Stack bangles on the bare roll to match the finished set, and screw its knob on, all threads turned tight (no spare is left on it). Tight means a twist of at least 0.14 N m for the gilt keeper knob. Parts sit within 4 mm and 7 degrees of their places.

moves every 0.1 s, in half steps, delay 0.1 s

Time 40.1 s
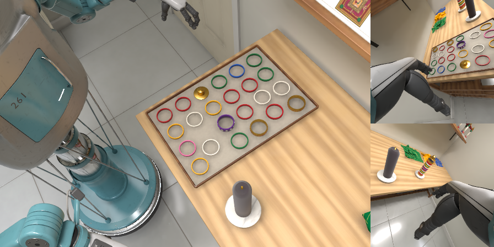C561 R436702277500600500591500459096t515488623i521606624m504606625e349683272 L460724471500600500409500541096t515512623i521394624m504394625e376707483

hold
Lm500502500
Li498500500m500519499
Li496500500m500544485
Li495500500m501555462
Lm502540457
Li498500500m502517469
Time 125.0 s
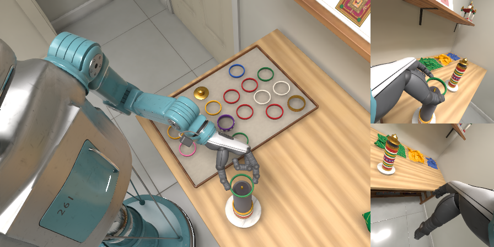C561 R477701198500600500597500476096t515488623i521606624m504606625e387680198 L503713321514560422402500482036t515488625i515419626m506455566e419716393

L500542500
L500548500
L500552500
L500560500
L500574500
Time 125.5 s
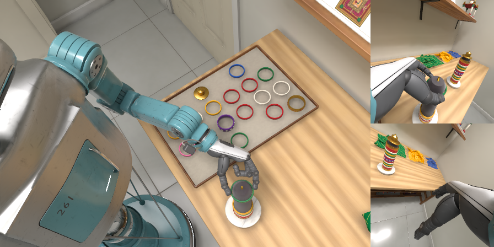C561 R477701198500600500597500476096t515488623i521606624m504606625e387680198 L503725321514560421402500482036t515488625i515419626m506455566e414716394

L500584500
L500588500
L500586500
L498574502
L500558502
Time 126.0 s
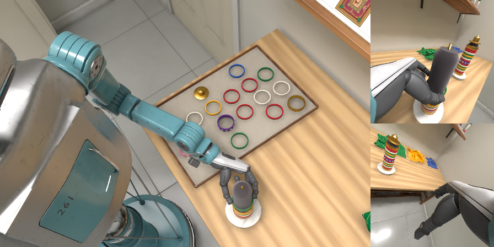C561 R477701198500600500597500476096t515488623i521606624m504606625e387680198 L503746321514560422402500482036t515488625i515419626m506455566e411716394

L500538500
L500524500
hold
L500504500
hold
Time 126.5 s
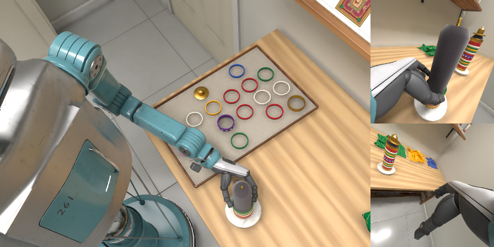C561 R477701198500600500597500476096t515488623i521606624m504606625e387680198 L503754321514560421402500482036t515488625i515419626m506455566e412716394

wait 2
Lt500497500i500503500
Lt499500500i500500501
Lt500501500i500499500
Lt500502500i500499500
Lt500502500i500498499
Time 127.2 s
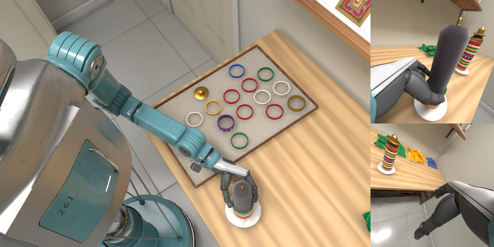C561 R477701198500600500597500476096t515488623i521606624m504606625e387680198 L503754321514560422402500482037t515489625i514418626m506455566e412716394

Lt500503500i500497500
Lt500504500i500495500m500501503
Lm500501505
Lm500500506
Li501499500m500500505
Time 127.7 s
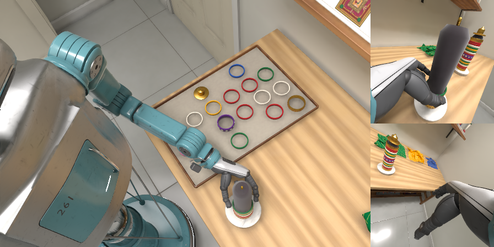C561 R477701198500600500597500476096t515488623i521606624m504606625e387680198 L503754321514560422402500482043t515493625i514413626m506456568e412716394

L499498506m500500504
L500496518
L502494538500496500500
L508492557500490500500
L517490576500484500500
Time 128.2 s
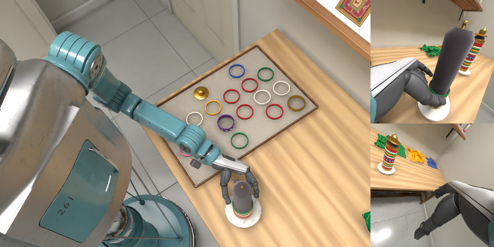C561 R477701198500600500597500476096t515488623i521606624m504606625e387680198 L503753325515561422402500481045t515494625i515412626m506456574e411715397

L527488591500480500500
L535486598498476498500
L540488600500472498500
L540488600500472500500e493494509
L541488598500472500500e499496510
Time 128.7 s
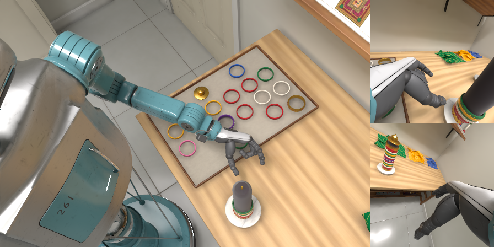C561 R477701198500600500597500476096t515488623i521606624m504606625e387680198 L511750349530560426407500463045t515494625i515412626m506456574e407712403

L543488599500472500500e503498506
L543490599500472500500e508500503
L543488597500474500500
L543490597502474500500
L541492598502474500500
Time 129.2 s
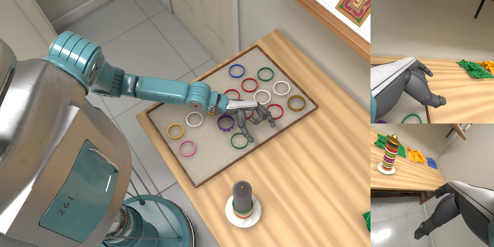C561 R477701198500600500597500476096t515488623i521606624m504606625e387680198 L522747375546560435419500442045t515494625i515412626m506456574e409711405

L541494598500476500500
L541496598500476500500
L540502600500476500500
L538510600502478500500
L537518598502478500500
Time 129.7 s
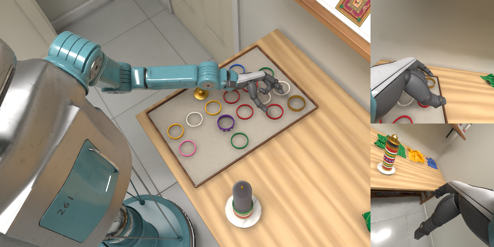C561 R477701198500600500597500476096t515488623i521606624m504606625e387680198 L533746402559560446433499426045t515494625i515412626m506456574e416711407

L535534592500480500500
L530552583500480500500
L524566567502484500500
L514572542502486500500
L506564523
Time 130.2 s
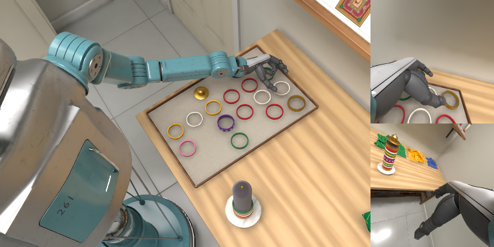C561 R477701198500600500597500476096t515488623i521606624m504606625e387680198 L542757425568560457447500415045t515494625i515412626m506456574e428709410

L501550508500494500500
L502528504
L500514498
hold
hold
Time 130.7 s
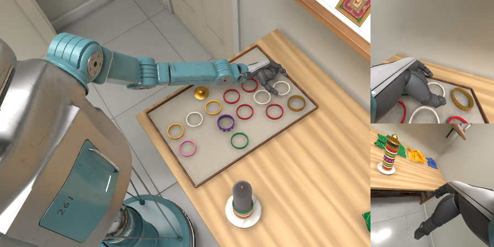C561 R477701198500600500597500476096t515488623i521606624m504606625e387680198 L543767428570560461451500413045t515494625i515412626m506456574e435709408

hold
L502516500
L502532500
L502532500
L500526500
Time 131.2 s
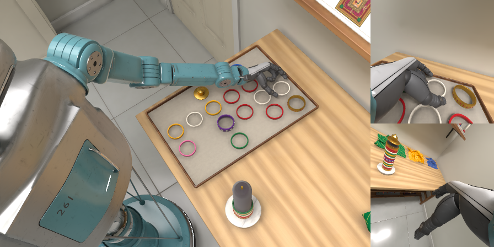C561 R477701198500600500597500476096t515488623i521606624m504606625e387680198 L543772428570560461451500413045t515494625i515412626m506456574e437708408

L500514502
L498506502
Lt499498500i500501500
Lt499495500i500505500m500500497
hold
Lt498495500i499505500m500500497
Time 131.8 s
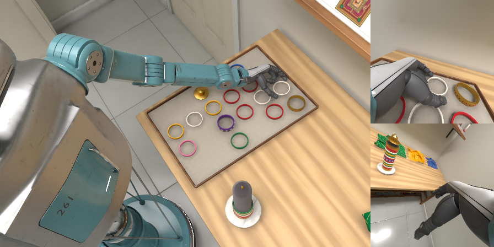C561 R477701198500600500597500476096t515488623i521606624m504606625e387680198 L543773428570560461451500413044t517494625i516413626m506456573e440707408

Lt498495500i499505500m500500497
Lt498495500m500500497
Lt499495500i500505500m500500497
Lt499495499i500505499m500500497
Lm500500497
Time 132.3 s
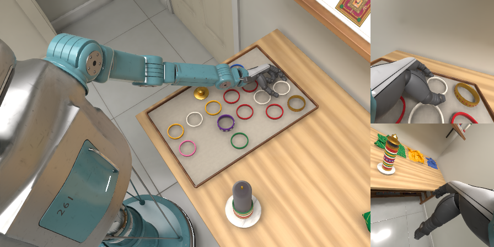C561 R477701198500600500597500476096t515488623i521606624m504606625e387680198 L543773428570560461451500413037t517489625i516418626m506456568e440707408

Lt499495499i500506499
Lt499494500
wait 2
L498490498
L498474498
L500450496
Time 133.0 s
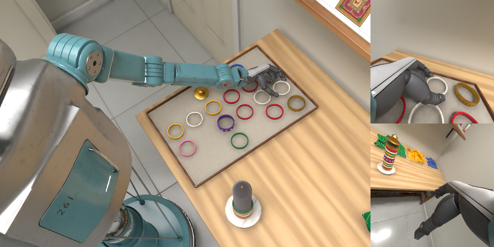C561 R477701198500600500597500476096t515488623i521606624m504606625e387680198 L543773428570560461451500413036t516488625i516419625m506456565e439707408

L499434492500502500500
L494416483500504500500e450512499
L493404473500506500500e449508503
L490400463500508500500e455504506
L487406450500512500500
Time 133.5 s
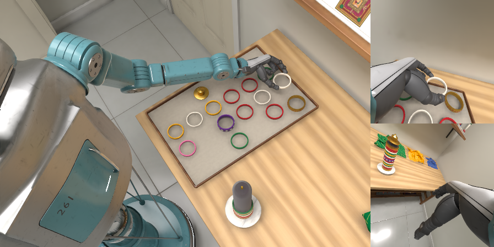C561 R477701198500600500597500476096t515488623i521606624m504606625e387680198 L542755424568560459449500414036t516488625i516419625m506456565e428710407

L484414438500514498500
L481422430500516498500
L477428423498518500500
L476436417498520500500
L474444413500522500500
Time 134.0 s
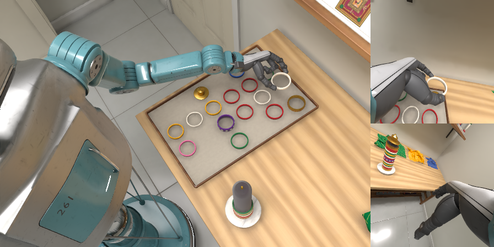C561 R477701198500600500597500476096t515488623i521606624m504606625e387680198 L537733408563560451439500421036t516488625i516419625m506456565e419711407

L475450411500524500500e487496511
L471456409500524500500e491496509
L469462407498524500500e494498503
L469466405498524500500t501493499i500506500e496500498
L467470404500524500500e500502496
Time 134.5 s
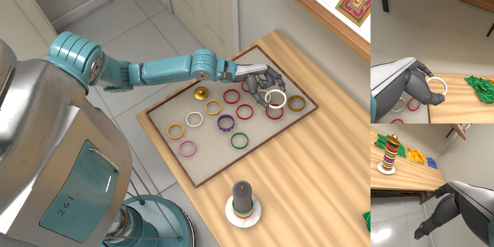C561 R477701198500600500597500476096t515488623i521606624m504606625e387680198 L529720384552561440424500435036t516488625i516419625m506456565e416711408

L467472404500522500500e503504492
L465474404498522500500
L463476404498522500500
L461480404500522500500
L461484404500522500500
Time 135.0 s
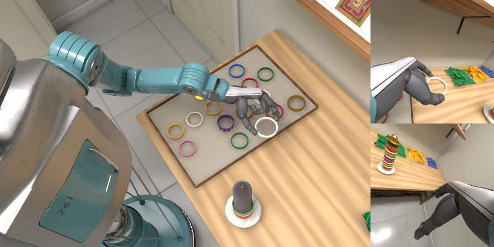C561 R477701198500600500597500476096t515488623i521606624m504606625e387680198 L520713358539560430413500451035t516487624i515418625m506456565e416712405

L459486404500522500500
L457488403500522500500
L457490407500520500500
L460494418498518500500e507508473
L467498430498516500500
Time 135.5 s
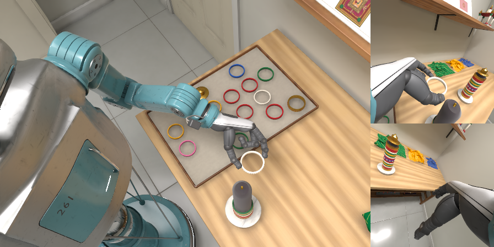C561 R477701198500600500597500476096t515488623i521606624m504606625e387680198 L509709333526561425405500468035t516487624i515418625m506456565e418715396

L476502453500514500500
L487504473500512500500
L493504489
hold
L500500500
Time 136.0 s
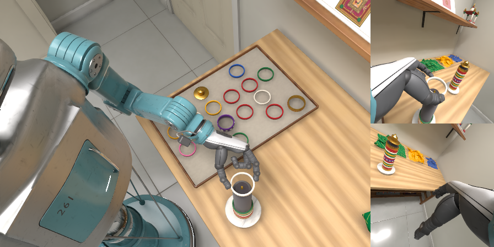C561 R477701198500600500597500476096t515488623i521606624m504606625e387680198 L503709321517560422402500479035t516487624i515418625m506456565e419716393

hold
hold
hold
L500510500
L500520500
L498530500
